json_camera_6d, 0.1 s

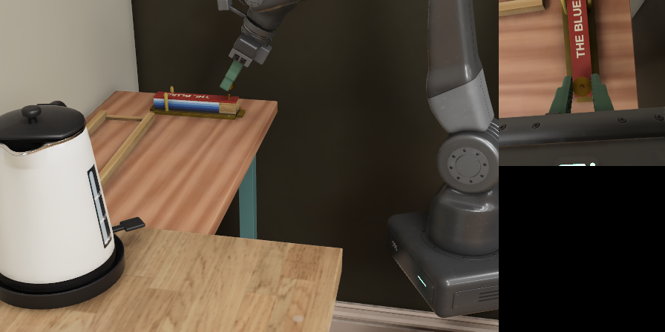R -45 -182 1618, -46 74 49, 22 -43 87, 24. Camera 620, -2 -90 -44
{"arm": {"position": [-0.045, -0.182, 1.618], "rotation": [-0.860, -0.509, -0.036, 0.220, -0.434, 0.874], "gripper": 0.024}}

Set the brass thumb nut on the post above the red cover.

{"arm": {"position": [-0.045, -0.178, 1.620], "rotation": [-0.860, -0.509, -0.036, 0.220, -0.434, 0.874], "gripper": 0.001}}
